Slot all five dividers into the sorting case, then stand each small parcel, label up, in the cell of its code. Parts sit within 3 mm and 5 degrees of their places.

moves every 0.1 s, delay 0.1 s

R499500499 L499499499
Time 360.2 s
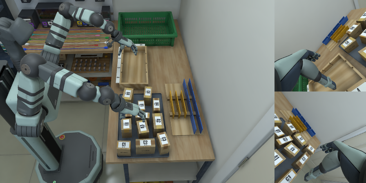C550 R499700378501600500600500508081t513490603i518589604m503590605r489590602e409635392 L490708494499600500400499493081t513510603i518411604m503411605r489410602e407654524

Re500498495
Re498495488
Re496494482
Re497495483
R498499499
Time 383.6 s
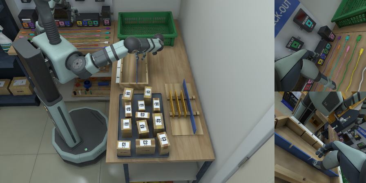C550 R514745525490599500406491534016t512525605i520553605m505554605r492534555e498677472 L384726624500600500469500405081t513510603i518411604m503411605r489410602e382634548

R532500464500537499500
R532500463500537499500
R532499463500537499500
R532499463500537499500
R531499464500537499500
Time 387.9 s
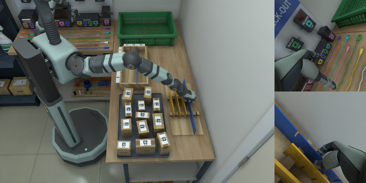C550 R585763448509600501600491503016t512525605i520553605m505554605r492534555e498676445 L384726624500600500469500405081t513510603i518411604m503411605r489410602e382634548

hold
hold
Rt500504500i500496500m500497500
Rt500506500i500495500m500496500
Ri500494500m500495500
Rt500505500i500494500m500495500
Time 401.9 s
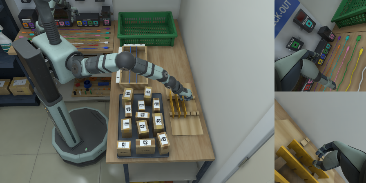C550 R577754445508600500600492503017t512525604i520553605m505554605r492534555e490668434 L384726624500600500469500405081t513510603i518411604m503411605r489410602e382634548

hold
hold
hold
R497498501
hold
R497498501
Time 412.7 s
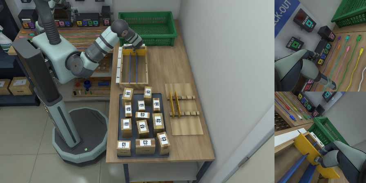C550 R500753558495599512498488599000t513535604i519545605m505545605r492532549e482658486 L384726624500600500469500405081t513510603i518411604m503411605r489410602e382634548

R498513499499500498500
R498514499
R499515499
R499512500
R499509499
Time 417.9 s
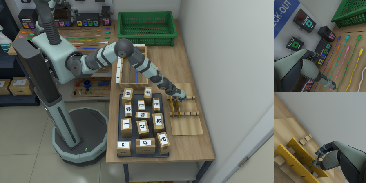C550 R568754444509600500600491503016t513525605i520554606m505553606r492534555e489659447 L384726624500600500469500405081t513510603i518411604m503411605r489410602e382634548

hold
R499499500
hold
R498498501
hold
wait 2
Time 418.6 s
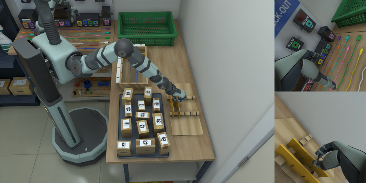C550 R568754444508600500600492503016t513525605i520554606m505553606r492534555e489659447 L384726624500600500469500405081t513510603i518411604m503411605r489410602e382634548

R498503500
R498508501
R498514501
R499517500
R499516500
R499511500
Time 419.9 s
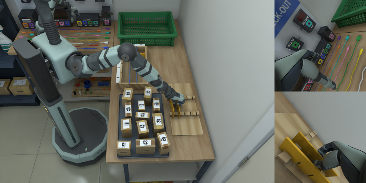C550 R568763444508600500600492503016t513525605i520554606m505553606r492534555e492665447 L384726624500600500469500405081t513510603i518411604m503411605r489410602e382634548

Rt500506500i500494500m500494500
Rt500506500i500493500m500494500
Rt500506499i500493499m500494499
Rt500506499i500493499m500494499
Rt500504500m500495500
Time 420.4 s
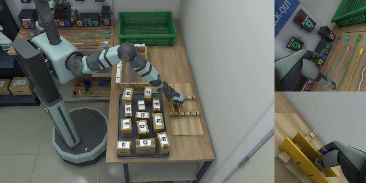C550 R568763444508600500600492503002t513532605i521545606m506546606r492534555e492664447 L384726624500600500469500405081t513510603i518411604m503411605r489410602e382634548

Rt501514495i498494498m499494497r500500499
Rt503528486i496488494m498488493r500500498
Rt506537476i495483490m498484488r500500497
Rt506535477i495482490
R499494500t506535478i495480490m500482488r500500498
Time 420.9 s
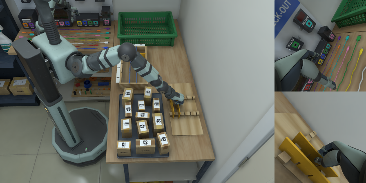C550 R568763444508600500600492503000t513535604i520545605m505545605r492534553e492665447 L384726624500600500469500405081t513510603i518411604m503411605r489410602e382634548

R498486500t506534479r500500498
R498474500r500500498
R498460500
R499457500t505534478r500500498
R499466500
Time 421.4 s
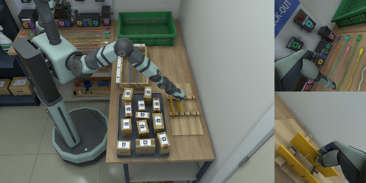C550 R568749444509600500600491503000t513535604i521544606m506545605r492534550e487656448 L384726624500600500469500405081t513510603i518411604m503411605r489410602e382634548

R499480500
Rr500501498
hold
hold
hold
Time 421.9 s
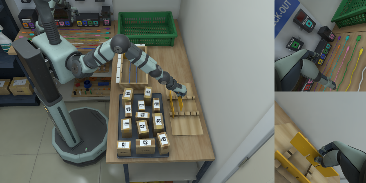C550 R568744444508600500600492503000t513535604i521545606m506545605r492535548e485653448 L384726623500600500469500405081t513510603i518411604m503411605r489410602e382634548

Rr500497502
hold
hold
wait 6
R498496500 L498498500
R498490500e500493498 L498492500e504494500
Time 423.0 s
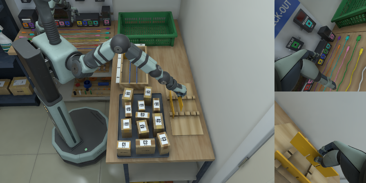C550 R568744444508600500600492503000t513535604i521545606m506545605r492532550e484653448 L384726623500600500469500405081t513510603i518411604m503411605r489410602e382634548

R498482500e500484498 L499483500e504485500
R499475500e500478499 L499476500e502478499
R499471500e499476500 L499472500e500477496
R499474500e500478501 L498476500e501479498
R498477500e501479501 L498479500e501479500
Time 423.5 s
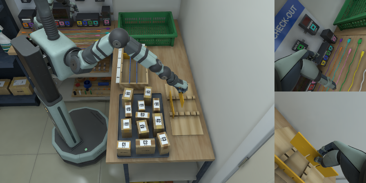C550 R568732444509600500600491503000t513535604i521545606m506545605r492532550e483643447 L384714624500600500469500405081t513510603i518411604m503411605r489410602e383624546

R498480500e502480501 L498481500e501479501
R499479500e501480500 L499479500e501479501
R499482500e503482500 L499483500e502480503
R498489500e503488500 L498490500e502486505
R498496500e503496500 L498497500e502494503
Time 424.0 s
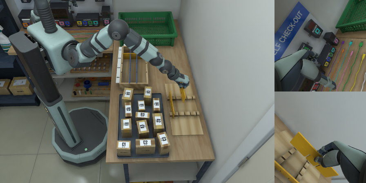C550 R568723444509600500600491503000t513535604i521545606m506545605r492532550e484633447 L384706623500600500469500405081t513510603i518411604m503411605r489410602e383614548

Re501501501 Le501500501
hold
hold
R494498505500503499500
R487498513501507499500
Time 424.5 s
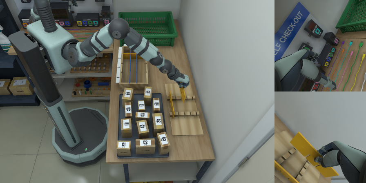C550 R567723444509600500600491501000t513535604i521545606m506545605r492532550e484632448 L384706623500600500469500405081t513510603i518411604m503411605r489410602e383614548

R477498526501513500500
R469498537501519500500
R462498545501524499500
R459498548501526499500
R458498549501527499500
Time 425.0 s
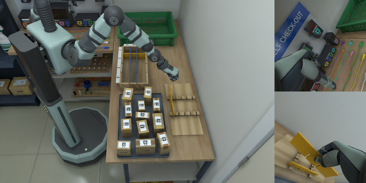C550 R552723464510600500594491467000t513535604i521545606m506545605r492532550e477625468 L384706624500600500469500405081t513510603i518411604m503411605r489410602e383614548

R458499549501528499500
R458499549501528499500
R459499549501528499500
R459499550501528498500
R459499550501528498500
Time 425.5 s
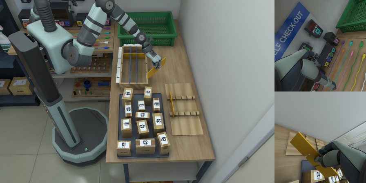C550 R531723490511599496567490427000t513535604i521545606m506545605r492532550e464627495 L384706624500600500469500405081t513510603i518411604m503411605r489410602e383614548

R459500550501528498500
R459504549501528499500
R460515549501527499500
R460527549500527499500
R463538545500526499500
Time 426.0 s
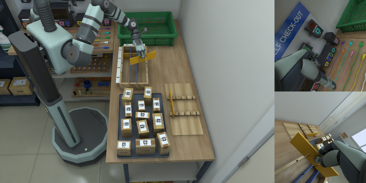C550 R510729516511599492524489404000t513535604i521545606m506545605r492532550e457639513 L384706624500600500469500405081t513510603i518411604m503411605r489410602e383614548

R466543541500523499500
R475536529500516499500
R484523517500510499500
R493510506501505500500
hold
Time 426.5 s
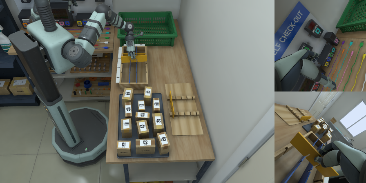C550 R498744530510599488498489401000t513535604i521545606m506545605r492532550e457656523 L384706624500600500469500405081t513510603i518411604m503411605r489410602e383614548

R500500499501500500500
hold
hold
R501500501
R502501503501500500500
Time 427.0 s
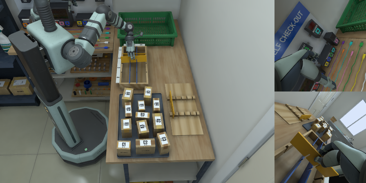C550 R498745531510599489497489401000t513535604i521545606m506545605r492532550e457658523 L384706624500600500469500405081t513510603i518411604m503411605r489410602e383614548

R501502502
R501504500
R500506499500500499500
R499508499
R498506498
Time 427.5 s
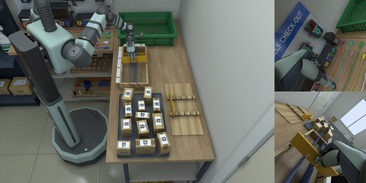C550 R499747532510599490497490401000t513535604i521545606m506545605r492532550e457660524 L384706624500600500469500405081t513510603i518411604m503411605r489410602e383614548

R498505498
R498503498
R498503499
R499503499500500501500
R500504498500500502500
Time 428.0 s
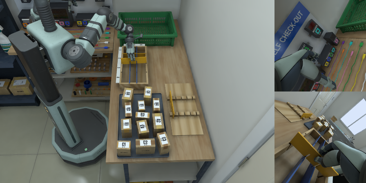C550 R498750532510599490497490401000t513535604i521545606m506545605r492532550e458662524 L384706624500600500469500405081t513510603i518411604m503411605r489410602e383614548

R501505498501500503500
R502507498501500503500
R501505499500500502500
hold
R500499499
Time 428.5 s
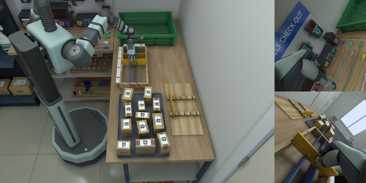C550 R499752532506599490498490401000t513535604i521545606m506545605r492532550e459664524 L384706624500600500469500405081t513510603i518411604m503411605r489410602e383614548

hold
hold
hold
R500500498
R500500497
hold
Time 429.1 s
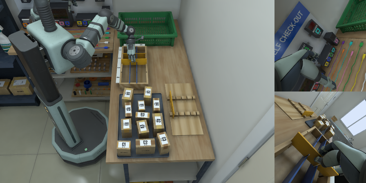C550 R499752532506599490498490401000t513535604i521545606m506545605r492532550e459664524 L384706624500600500469500405081t513510603i518411604m503411605r489410602e383614548

hold
hold
R500503498500500501500
R500508498
R501512499500500502500
R501514499500500502500
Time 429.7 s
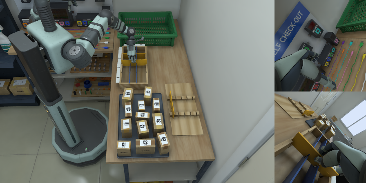C550 R499755531505599490498490401000t513535604i521544606m506545605r492532550e460667524 L384706624500600500469500405081t513510603i518411604m503411605r489410602e383614548

R501515499
R500515498
R500512498
R500509498
hold
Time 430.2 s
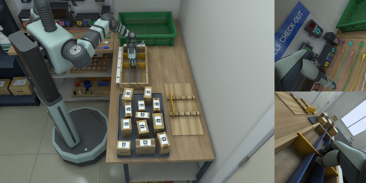C550 R499762532504599489498490401000t513535604i521544606m506545605r492532550e461672525 L384706624500600500469500405081t513510603i518411604m503411605r489410602e383614548

R500501499
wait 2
Rt504527485i495485493m498486492
Rt501510496i498495498m499495497
Rt500499500i499500500m500501500
Ri498501500
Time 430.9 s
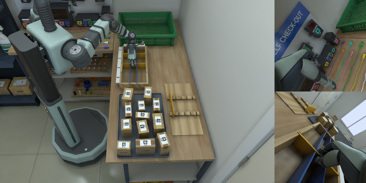C550 R499762532504599489498490401000t513534604i523544606m506545605r492532550e461673525 L384706624500600500469500405081t513510603i518411604m503411605r489410602e383614548

Ri499501500
Rt500500499i500501500m500501500
Rt500498500i500503500m500503500
Rt500494500i500508500m500507500r500501502
Rt500492500i499508499m500507500r500501504
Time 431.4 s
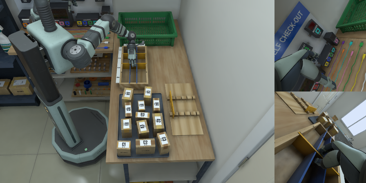C550 R499763532504599490498490401005t513531604i521548606m506548605r492532550e461673525 L384706624500600500469500405081t513510603i518411604m503411605r489410602e383614548

R499500498t500494500i499505499m500504500
Rt500497500r500501504
hold
R500498498m499500500
R500491499
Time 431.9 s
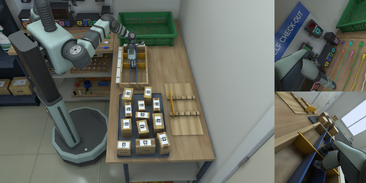C550 R499763531504599490498490401017t513525604i520554605m506554605r492533555e461673525 L384706624500600500469500405081t513510603i518411604m503411605r489410602e383614548

R500482499
R499469499
R500461497500499500500
R504467491500496500500
R510479483500492501500
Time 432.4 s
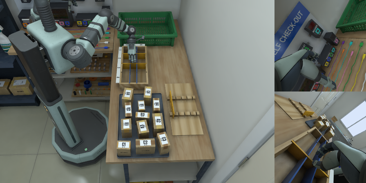C550 R500748531504599490500490401017t513524604i520554605m505554605r492533555e459661523 L384706624500600500469500405081t513510603i518411604m503411605r489410602e383614548

R520491469500485501500
R530497457500477500500e512472482
R536499448500472500500e514472479
R537499444500470501500e515475477
R537500443500470501500e517480475
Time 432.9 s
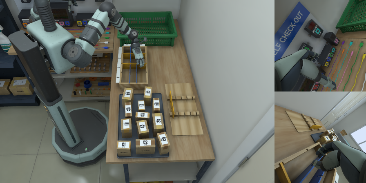C550 R513746512507599491534490407017t513524604i520554605m505554605r492533555e464649516 L384706624500600500469500405081t513510603i518411604m503411605r489410602e383613548

R538500443501469500500e519484474
R539499443501469500500
R539499444500469500500
R540500444500469500500
R540499444500469500500
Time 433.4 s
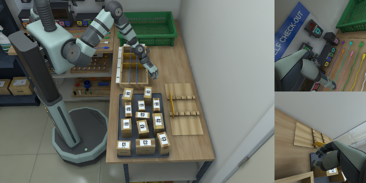C550 R533746483509600496578491438017t513525604i520554605m505554605r492533555e475641501 L384706624500600500469500405081t513510603i518411604m503411605r489410602e383614548

R539499444500469500500
R539500444500469500500
R537506446500470500500
R534513452500473499500
R525518465500480499500
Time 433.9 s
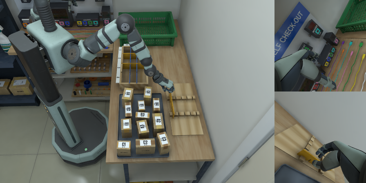C550 R554748454509600501599491487017t513525604i520554605m505554605r492533555e490640469 L384706623500600500469500405081t513510603i518411604m503411605r489410602e383613548

R516518478500487500500
R506510492500493500500
R501502498
hold
hold
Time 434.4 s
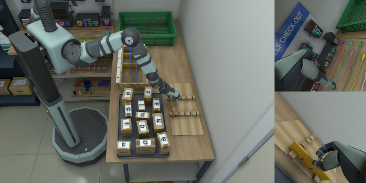C550 R560754446509600502599491504017t513525604i520554605m505554605r492533555e496650456 L384706624500600500469500405081t513510603i518411604m503411605r489410602e383614548

hold
hold
R498499501
R497499502
hold
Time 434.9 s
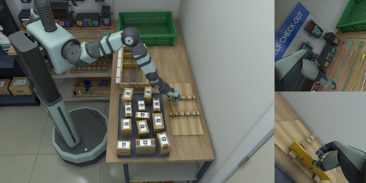C550 R560754446509600502600491503017t513525604i520554605m505554605r492533555e496650456 L384706623500600500469500405081t513510603i518411604m503411605r489410602e383614548

hold
hold
R499502497499500500500
R498506494
R498512495499500500500
R498516498
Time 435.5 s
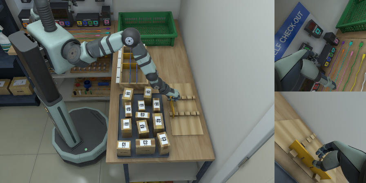C550 R559756445509600501600491503017t513525604i520554605m505554605r492533555e497652456 L384706624500600500469500405081t513510603i518411604m503411605r489410602e383614548

R499516500
R499512500
R499506500
hold
hold
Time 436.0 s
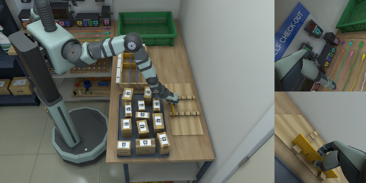C550 R559763445509600501600491504017t513525604i520554605m505554605r492533555e499656455 L384706624500600500469500405081t513510603i518411604m503411605r489410602e383614548

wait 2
Rt500501500m500498500
Rt500504500i500496500m500495500
hold
R498499500t500504500m500495500
Rt500504500i500496500m500495500
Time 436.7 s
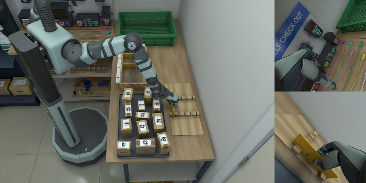C550 R559763445509600501600491503010t513528604i520551605m505549605r492533555e499656455 L384706623500600500469500405081t513510603i518411604m503411605r489410602e383614548

Ri500496500m500495499
Rt500503500i500496500m500495499
Rt500504500i500496500m500496500
Rt500499500i500496500m501500500
Ri500495500m500501500
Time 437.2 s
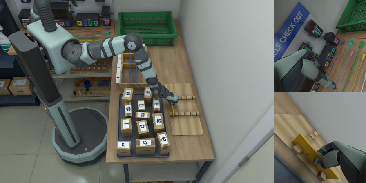C550 R559763445509600501600491504002t513531605i520546605m505545606r492533555e499656455 L384706624500600500469500405081t513510603i518411604m503411605r489410602e383614548

Rt501514495i499495498m499493496r500501499
Rt503529486i497489494m498486492r500500498
R499498500t505537478i496485491m498482489r500500497
R499491500i496484491
R499481500t505534479r500500498
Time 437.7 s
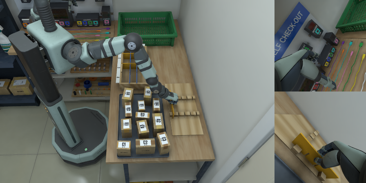C550 R559763445509600501600491503000t513533604i519544605m506544605r492534553e499656455 L384706623500600500469500405081t513510603i518411604m503411605r489410602e383614548

R499466501t505533480i497483491r500500498
R498456500r500500498
R498460500
R498473500m498482489r500500498
R499487500
